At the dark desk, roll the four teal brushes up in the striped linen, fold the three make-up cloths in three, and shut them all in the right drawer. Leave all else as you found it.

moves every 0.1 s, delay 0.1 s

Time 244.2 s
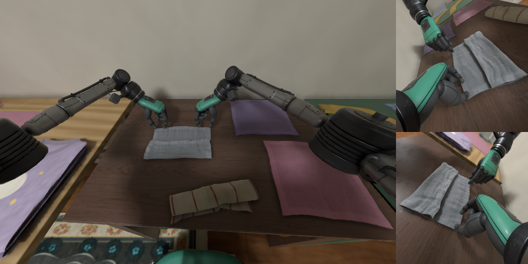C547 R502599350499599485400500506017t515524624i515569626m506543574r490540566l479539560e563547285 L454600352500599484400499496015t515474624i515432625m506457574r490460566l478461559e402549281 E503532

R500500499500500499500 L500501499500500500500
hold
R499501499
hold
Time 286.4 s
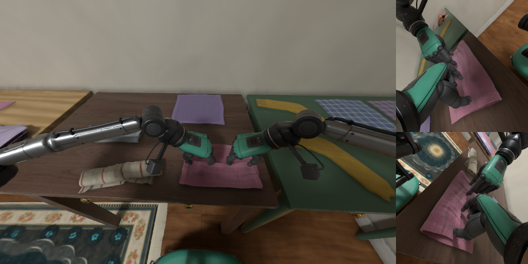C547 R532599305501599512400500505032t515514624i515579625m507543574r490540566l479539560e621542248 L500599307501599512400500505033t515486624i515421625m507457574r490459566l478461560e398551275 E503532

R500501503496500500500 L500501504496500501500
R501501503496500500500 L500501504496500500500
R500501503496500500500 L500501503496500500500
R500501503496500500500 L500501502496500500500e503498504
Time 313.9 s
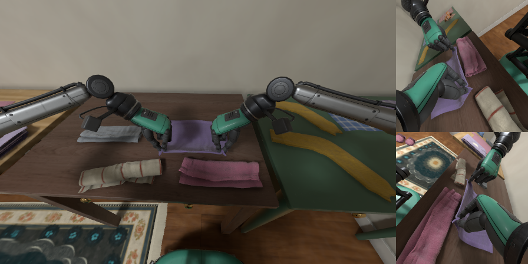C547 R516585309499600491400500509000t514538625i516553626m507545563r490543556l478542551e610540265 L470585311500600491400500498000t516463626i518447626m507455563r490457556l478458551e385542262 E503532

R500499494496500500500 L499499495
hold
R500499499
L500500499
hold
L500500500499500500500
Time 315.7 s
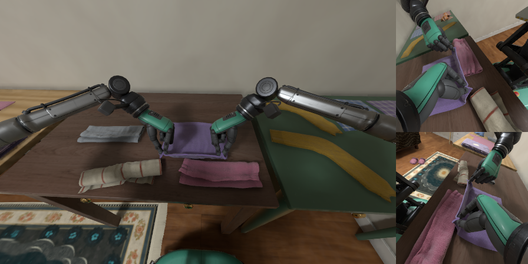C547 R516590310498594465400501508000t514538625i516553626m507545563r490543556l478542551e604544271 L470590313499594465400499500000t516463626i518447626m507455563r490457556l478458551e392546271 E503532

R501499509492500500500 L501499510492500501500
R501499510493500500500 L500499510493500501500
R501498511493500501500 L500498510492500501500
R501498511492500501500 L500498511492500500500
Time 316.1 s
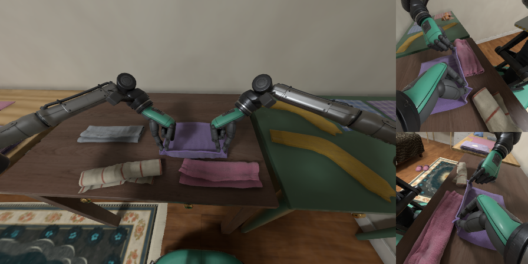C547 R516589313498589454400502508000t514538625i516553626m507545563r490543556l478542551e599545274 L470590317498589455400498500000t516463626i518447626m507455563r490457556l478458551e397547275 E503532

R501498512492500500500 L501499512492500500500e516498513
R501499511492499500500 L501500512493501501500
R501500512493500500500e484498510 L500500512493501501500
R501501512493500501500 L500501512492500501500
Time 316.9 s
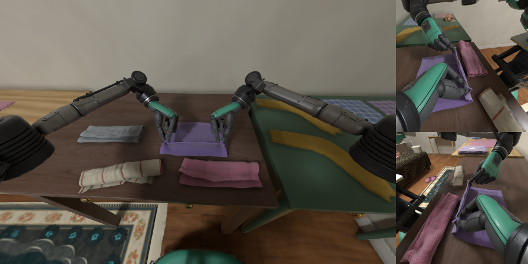C547 R517589322497577436400502508000t514538625i516553626m507545563r490543556l478542551e585546282 L471590326497577436400497501000t516463626i518447626m507455563r490457556l478458551e412548285 E503532

R501502507496500500500 L500502507496500501500
R501501505497500500500 L500501505497500500500
R501500503
L500500501
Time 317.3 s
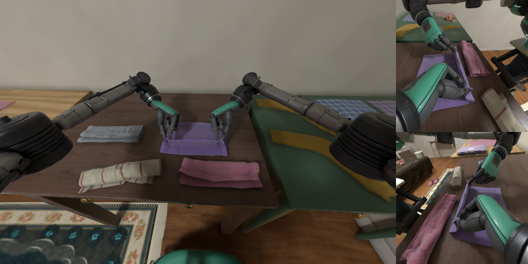C547 R517590326496572431400503508000t514538625i516553626m507545563r490543556l478542551e578547285 L471591329497572431400496500000t516463626i518447626m507455563r490457556l478458551e419548288 E503532

hold
hold
hold
R501501503500501499500 L500501503501499501500
R501502507501502498500 L500502506501498502500
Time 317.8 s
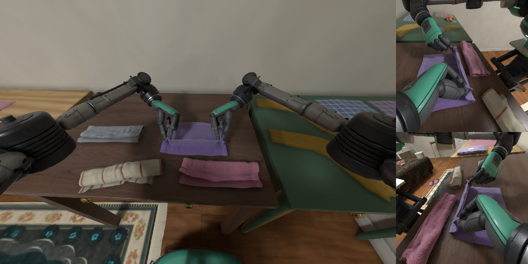C547 R517590326496572431400503508000t514538625i516553626m507545563r490543556l478542551e578547285 L471591330497572431400497501000t516463626i518447626m507455563r490457556l478458551e420548289 E503532

R501502508501502497500 L500503508501498503500
R500502508501502498500 L500503508501498503500
hold
R501500502501501499500
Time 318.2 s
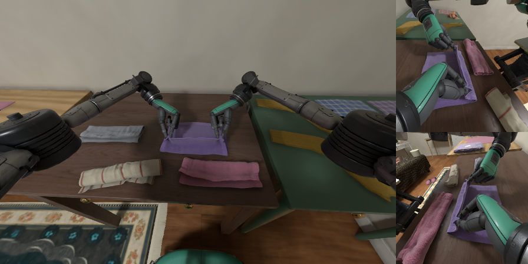C547 R517591329496573431401505511000t514538625i516553626m507545563r490543556l478542551e575547286 L471592333497573432400493497000t516463626i518447626m507455563r490457556l478458551e423548290 E503532

hold
hold
hold
R500501501 L500501502501499500500
R500502503501501499500t502509497i502490497m500500502r499499502l500499501 L500501503502499501500t501489496i500510497m500500502r500500501l500500501
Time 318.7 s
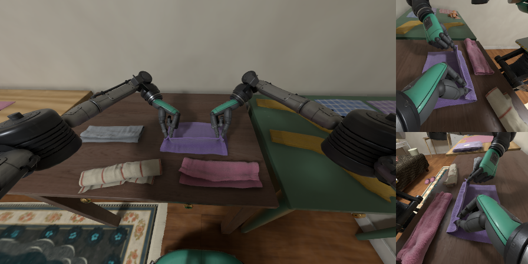C547 R517591330497573432401506511000t514538625i516553626m507545563r490543556l478542551e575546286 L471592333497573432400493497000t516463626i518447626m507455563r490457556l478458551e423548290 E503532

R500502503t502498499i500503499m500499506r500497503l501499504 L500502504502499501500t500501498i498497499m500501506r500503503l501502505
R501501503502501499500t501488500i498514500m500497508r500498508l501498507 L500502503502499501500t500511499i497485500m500501511r500502506
R501502503502501499500t501487500i498518500m500499508r500497506l501499504 L500502504502499501500t500513499i497481500l501502507
R500501504502501499500t500488500i498515499m500500503r500500503l500499502 L500501503501499501500t500512500i498485499m500500502r500500503
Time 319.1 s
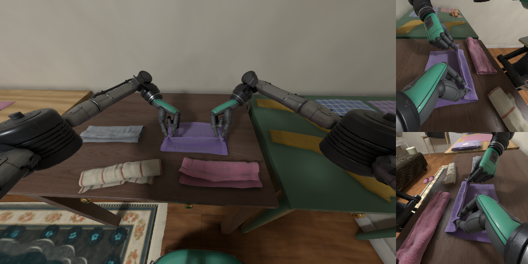C547 R517592331497574433401507513000t515535624i516557626m507543568r490540560l479540554e574546286 L471593335497575434400492496000t515465624i516443626m507456569r490460559l479460555e423548290 E503532

R499501502501501499500t500495500i500506499m500500502r500500502l500500502 L501500502501499501500t500506500i500495499m500500502r500500502
R500500501m499500502r500500502 Lt500502500r500500502
Ri500499500r500500502 L500500500i500501500r500500502l500500501
Rr500500502l500500501 Lr500500502
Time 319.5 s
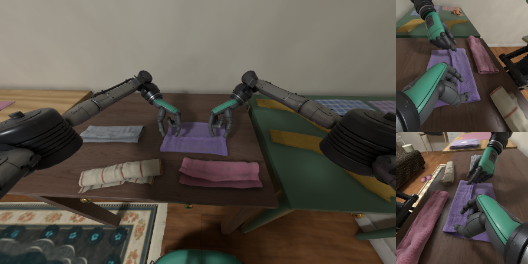C547 R517593332497575434401508514017t515524625i515570625m507543573r490540564l478540558e574546286 L471593336497576435401491494018t515476624i515430625m507457574r490460563l479461559e424547290 E503532

Rm500501501 Lr500500502
Lt500499500r500500502
Rl501499501
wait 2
L500499499
hold
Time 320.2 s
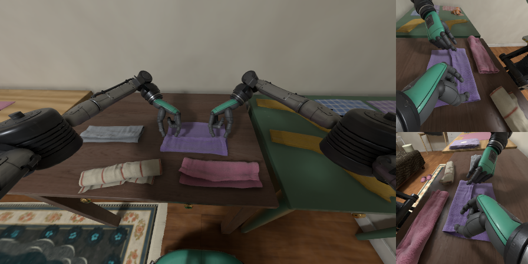C547 R517593332497575434401508514018t515524625i515570625m506543574r490540566l479539560e574546286 L471594336497576435401491494017t515475624i515430625m507456574r490460566l479461560e424547290 E503532

hold
hold
R500499501502500500500 L500499501502500500500
R500499503504499500500 L500499503504501499500
R501499505506499500500 L500499505506501499500
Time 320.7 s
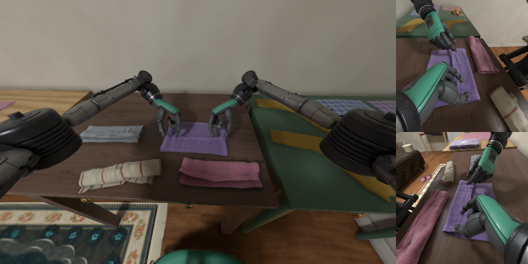C547 R517593332497576435401508514018t515524625i515570625m506543574r490540566l479539560e574546286 L471593336497576435401491494017t515475624i515430625m507456574r490460566l479461560e423547290 E503532

R501499506508499500500 L500499506507501499500
R501499507509499500500 L500499507509500499500
R501499508510499500500 L500499508510501499500
R501499508510499500500 L500499509511501499500
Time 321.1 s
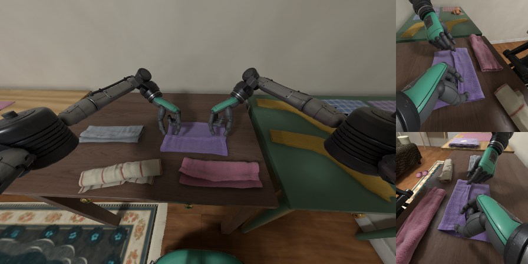C547 R518593335497582443401506514018t515524625i515570625m506543574r490540566l479539560e576545286 L471594338497582443400493495017t515475624i515430625m507456574r490460566l479461560e421547290 E503532

R502499509510499500500e508494499 L500499510510501499500
R502499509510499500500e507494499 L500499510510501499500e493495499
R501500510510499500500e506495499 L500500509510501499500
R501499510510499500500e505497498 L500499510510501498500
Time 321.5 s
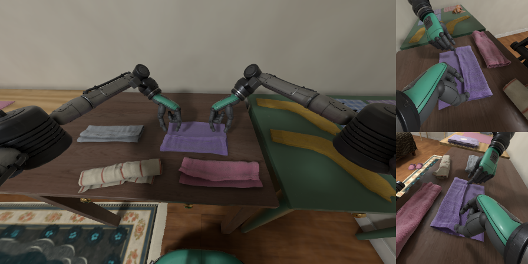C547 R518593339498589455401504513018t515524625i515570625m506543574r490540566l479539560e579543285 L471593342497589455400495495017t515475624i515430625m507456574r490460566l479461560e419545289 E503532

R501500509510499500500 L499500510510501498500
R502499510511499500500 L499500511510501499500
R502500510510499499500 L500500511510501499500
R501500510509498499500 L501499510509501499500
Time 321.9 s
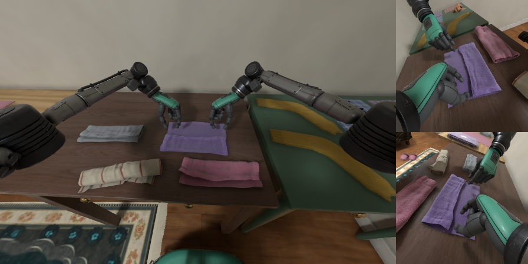C547 R519593344498595468401502512018t515524625i515570625m506543574r490540566l479539560e581542285 L471594347498595468400497496017t515475624i515430625m507456574r490460566l479461560e417544288 E503532

R501500508508498500500 L500499509508501499500
R501499507506499500500 L500500507507501500500
R501499504504500500500 L500500505505501500500
R500499502503500500500
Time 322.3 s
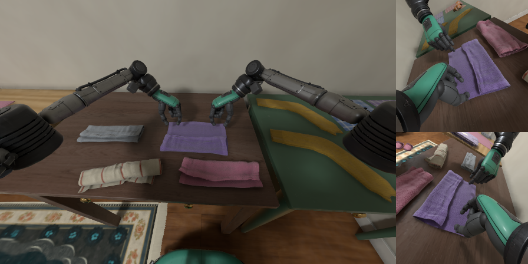C547 R519593348499598479401501510018t515524625i515570625m506543574r490540566l479539560e582542284 L471594351499598479400498497017t515475624i515430625m507456574r490460566l479461560e416544288 E503532

hold
hold
hold
R501501506501500500500 L500501507503500499500
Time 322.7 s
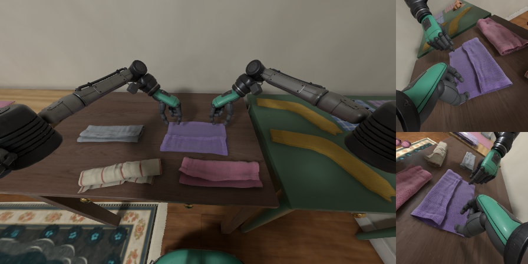C547 R519593348499598481401501510018t515524625i515570625m506543574r490540566l479539560e582542284 L471594352499598481400498498017t515475624i515430625m507456574r490460566l479461560e416544288 E503532

R502502512503500500500 L500502513506501499500
R502504515505500500500 L500504515507501499500
R502506514505500499500 L500506514507501500500
R503510512504500499500 L500510512507501500500
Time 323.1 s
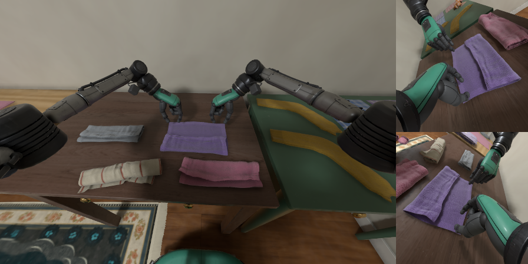C547 R520595353499599486401501510018t515524625i515570625m506543574r490540566l479539560e580542285 L471595357500599488400500499017t515475624i515430625m507456574r490460566l479461560e418544289 E503532

R502513510503500500500 L500513510506501500500
R501511507502500500500 L500510506
hold
R500499500
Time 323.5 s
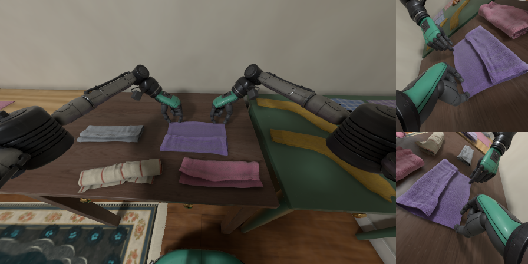C547 R520599357500599489400501510018t515524625i515570625m506543574r490540566l479539560e576544286 L471599361500600494400500500017t515475624i515430625m507456574r490460566l479461560e420546289 E503532

hold
hold
R500501500 L500502500501500499500
R500503500501500501500 L500504501
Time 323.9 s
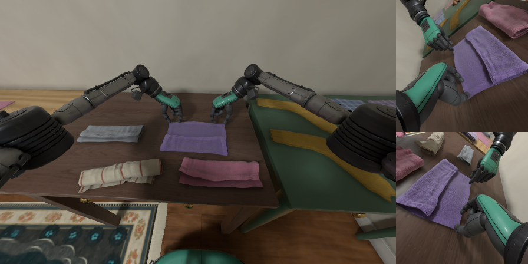C547 R520599357500599489401501510018t515524625i515570625m506543574r490540566l479539560e576544286 L471599361500600495400500500017t515475624i515430625m507456574r490460566l479461560e420546289 E503532

R500505500501500502500 L500504500500500498500
R501504500500500502500 L500503500500501498500
R500504500500500502500 L500504500500501498500
R500504499 L500504500500501498500
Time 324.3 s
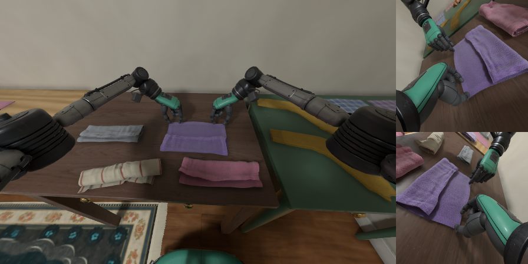C547 R520601357497599490401498510018t515524625i515570625m506543574r490540566l479539560e576545286 L471601361502600495400502501017t515475624i515430625m507456574r490460566l479461560e420547289 E503532

R500503499 L500503500
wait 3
L500501500
R500500500 Lt499501500
hold
hold
R499500500t500506500i500496500 L501502500t500496500i500504500
